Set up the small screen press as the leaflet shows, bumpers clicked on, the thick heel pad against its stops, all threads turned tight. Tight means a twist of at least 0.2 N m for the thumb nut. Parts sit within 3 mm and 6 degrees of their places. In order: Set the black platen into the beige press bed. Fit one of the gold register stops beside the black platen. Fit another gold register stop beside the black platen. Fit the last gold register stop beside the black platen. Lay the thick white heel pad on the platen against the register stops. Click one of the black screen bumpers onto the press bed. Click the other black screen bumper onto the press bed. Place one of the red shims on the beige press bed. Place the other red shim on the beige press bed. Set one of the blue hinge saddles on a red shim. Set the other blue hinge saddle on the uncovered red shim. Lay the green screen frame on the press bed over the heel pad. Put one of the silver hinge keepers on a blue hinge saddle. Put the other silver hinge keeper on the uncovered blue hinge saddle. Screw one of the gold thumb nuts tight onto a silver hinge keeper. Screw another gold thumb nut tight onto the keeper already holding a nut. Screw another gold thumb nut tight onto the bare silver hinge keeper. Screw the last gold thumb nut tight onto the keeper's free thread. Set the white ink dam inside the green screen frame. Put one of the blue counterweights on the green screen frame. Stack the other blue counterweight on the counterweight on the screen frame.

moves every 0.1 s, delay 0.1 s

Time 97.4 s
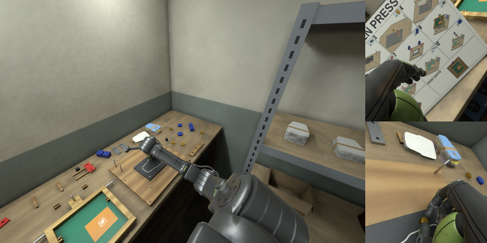C532 R455646390499600507483493598002t518534606i518558608m506544566r490542558l478541553e526616326 L386611198500600500550500413096t515512623i521394624m504394625r487393622l472396602e436603127 E446531

Rt500497500i500503500
Rt500499500m500500502r500499501l500500501
Ri500502500m500500505r500500503l500499504
R501495499t500497501i499505500m500500506r500501504
R501489499m500500506r500500504l500500503
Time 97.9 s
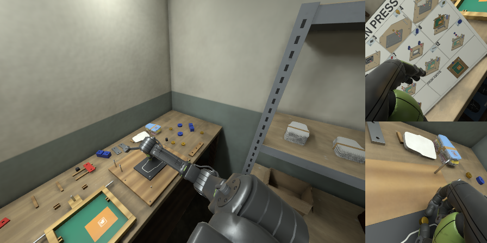C532 R455646390499600507483493598005t518532606i518561608m506544568r490542560l478540555e526616326 L386611198500600500550500413096t515512623i521394624m504394625r487393622l472396602e436603127 E446531

R501481500m500500504r500500502l500500502
R501472500t500499500m500500503r500500502
R500465500r500500502l501500502
R501464500
R501469500r500499501
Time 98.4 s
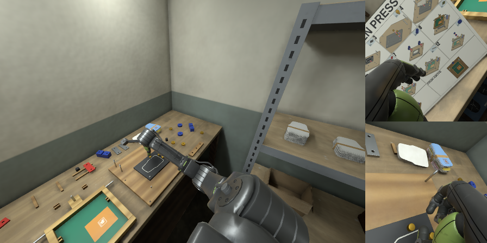C532 R454633390498600507483492598011t518529607i517565608m506544574r490542564l478540558e525614329 L386611198500600500550500413096t515512623i521394624m504394625r487393622l472396602e436603127 E446531

R501477500l500499501
R501486500
Rr500499501
hold
hold
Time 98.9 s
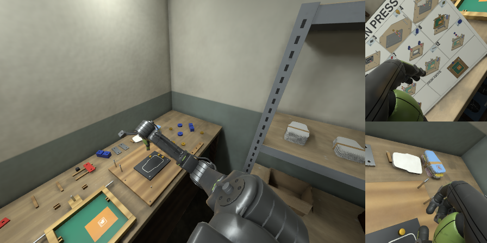C532 R455624390499600507483493598011t518528607i517565608m506544574r490541566l478539560e523610331 L386611198500600500550500413096t515512623i521394624m504394625r487393622l472396602e436603127 E446531

hold
hold
R502499499
hold
R502499500
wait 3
B500499506
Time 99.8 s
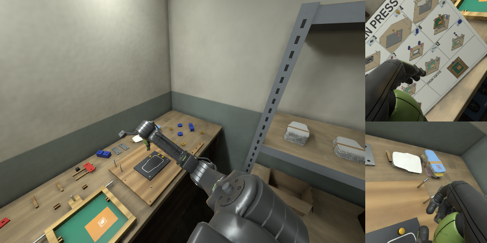C532 R455625390499600507483493598011t518528607i517565608m506544574r490541566l478539560e523611331 L386611198500600500550500413096t515512623i521394624m504394625r487393622l472396602e436603127 E446531

B499496517
B498493531
B497490542
B496487552
B496485561
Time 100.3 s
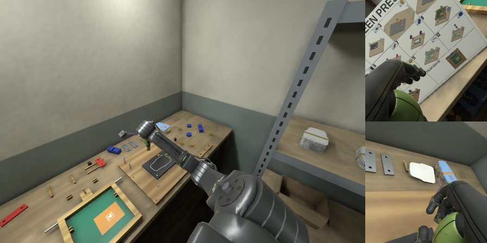C532 R455625390499600507483493598011t518528607i517565608m506544574r490541566l478539560e525611331 L386611198500600500550500413096t515512623i521394624m504394625r487393622l472396602e434603128 E446531

B496484569
B496483574
B496482577
B495481578
B495481577
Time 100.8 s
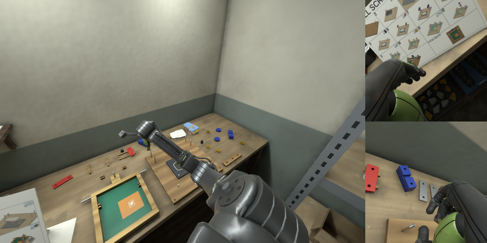C532 R455625390499600507483493598011t518528607i517565608m506544574r490541566l478539560e525611330 L386611198500600500550500413096t515512623i521394624m504394625r487393622l472396602e432603128 E446531

B496482574
B496484569
B496486562
B497488553
B498490543
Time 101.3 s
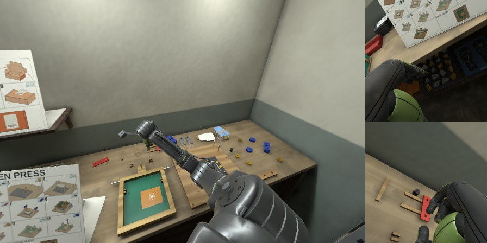C532 R455625390499600507483493598011t518528607i517565608m506544574r490541566l478539560e524611331 L386611198500600500550500413096t515512623i521394624m504394625r487393622l472396602e433603127 E446531

B498492532
B498495519
B499498507
hold
hold
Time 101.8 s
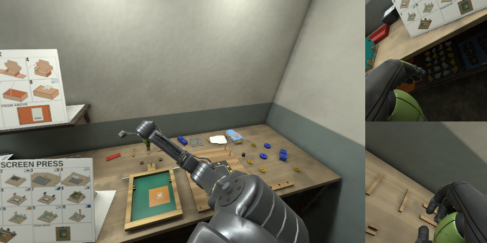C532 R455625390499600507483493598011t518528607i517565608m506544574r490541566l478539560e523611331 L386611198500600500550500413096t515512623i521394624m504394625r487393622l472396602e435603126 E446531

hold
hold
hold
R510497503t499493500i499507500
R521496507t498484505i498518507
R537497514501501501500t498481514i498526517
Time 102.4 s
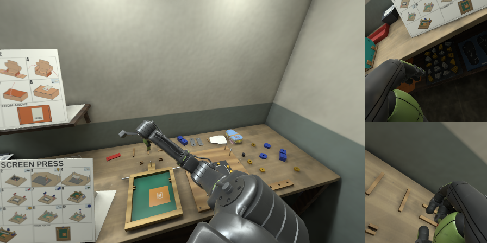C532 R456624390499600507483493598014t517527607i517567608m506544574r490541566l478539560e524610332 L386611198500600500550500413096t515512623i521394624m504394625r487393622l472396602e436603126 E446531

R550499519502501501500t499476516i499525515
R557499522502501501500t501482511
R560499523t500488504i500505501
R561499523501501500500t499495501
R560499523502501500500
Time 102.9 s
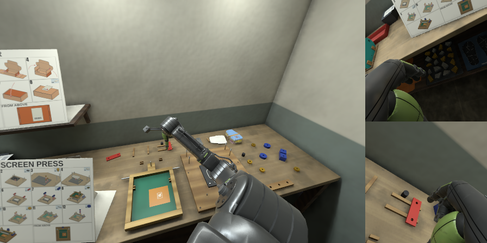C532 R482624400497600509485490598060t516497624i515598625m506544574r490541566l478539560e544609331 L386611198500600500550500413096t515512623i521394624m504394625r487393622l472396602e435603126 E446531

R560499523502501501500
R560499523502502501500
R560499523
R560499523502501500500
R560499523502501500500
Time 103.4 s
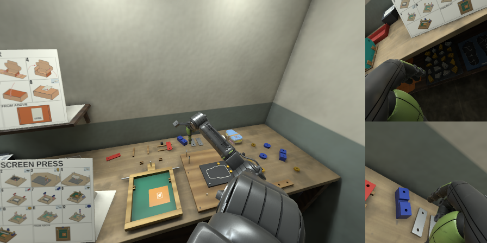C532 R514624413496599512487488598062t515495625i515599625m506544574r490541566l478539560e563605326 L386611198500600500550500413096t515512623i521394624m504394625r487393622l472396602e435603127 E446531

R559499522502502500500
R560499523502502500500
R559500523502501500500
R559501523502501500500
R556506521502501500500
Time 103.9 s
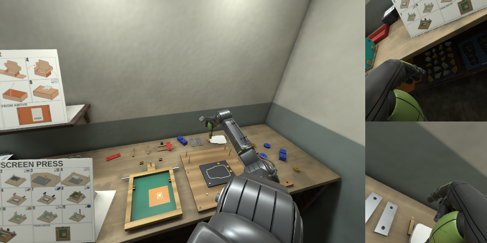C532 R546624426496599515489484598062t515495625i515599625m506544574r490541566l478539560e571601324 L386611198500600500550500413096t515512623i521394624m504394625r487393622l472396602e435603126 E446531

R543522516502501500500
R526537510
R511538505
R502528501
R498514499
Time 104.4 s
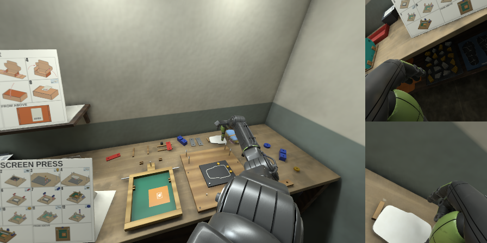C532 R565637433495598517490483598062t515495625i515599625m506544574r490541566l478539560e570599326 L386611198500600500550500413096t515512623i521394624m504394625r487393622l472396602e435603126 E446531

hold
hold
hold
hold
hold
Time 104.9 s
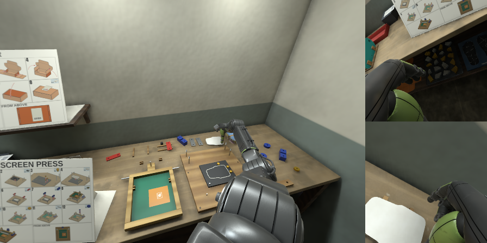C532 R565641433495598517490482598062t515495625i515599625m506544574r490541566l478539560e569600326 L386611198500600500550500413096t515512623i521394624m504394625r487393622l472396602e435603126 E446531

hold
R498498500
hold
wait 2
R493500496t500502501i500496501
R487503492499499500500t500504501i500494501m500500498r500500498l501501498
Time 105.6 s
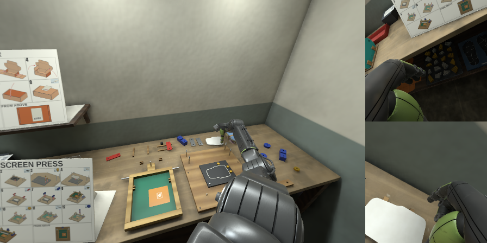C532 R565641433495598517490482598062t515495625i515599625m506544574r490541566l478539560e569600326 L386611198500600500550500413096t515512623i521394624m504394625r487393622l472396602e435603126 E446531

R483507490499498499500t500502500i500497500m499500500r500499500l501500500
R483509491499497499500t500503500i500498500m500500498r500500498l500500498
R488513494i500499500m500500497r500500498l500500498
R494514497499498500500t500498499i500503500m500500501r500500501l500500501
R498509499m500500503
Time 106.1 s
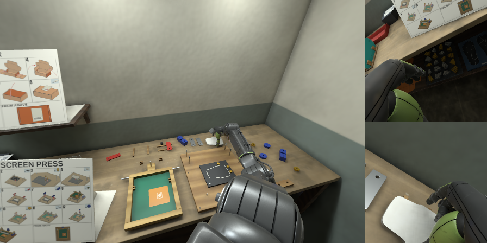C532 R558646430496599516487484598055t515499625i515593626m506544571r490540564l479539557e568605323 L386611198500600500550500413096t515512623i521394624m504394625r487393622l472396602e435603126 E446531

hold
hold
Rt500505500i500495500
Ri500490495
Rt500505500i500493496
Rt500504499i500497496
